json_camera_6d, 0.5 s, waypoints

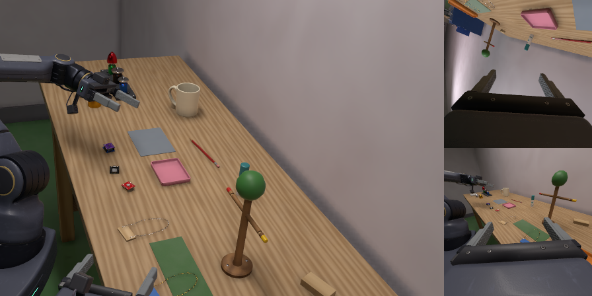R -179 211 867, 23 -39 89, 97 15 -19, 110. L -262 -117 1344, 86 46 -23, 33 -16 93, 94. Camera 1659, 11 -85 -52
{"right": {"position": [-0.179, 0.211, 0.867], "rotation": [0.063, -0.908, -0.413, 0.970, 0.153, -0.187], "gripper": 0.110}, "left": {"position": [-0.262, -0.117, 1.344], "rotation": [-0.393, 0.871, 0.296, 0.334, -0.165, 0.928], "gripper": 0.094}}

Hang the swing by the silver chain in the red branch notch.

{"right": {"position": [-0.179, 0.211, 0.867], "rotation": [0.063, -0.908, -0.413, 0.970, 0.153, -0.187], "gripper": 0.110}, "left": {"position": [-0.214, -0.048, 1.281], "rotation": [-0.526, 0.533, 0.663, 0.490, -0.447, 0.748], "gripper": 0.065}}
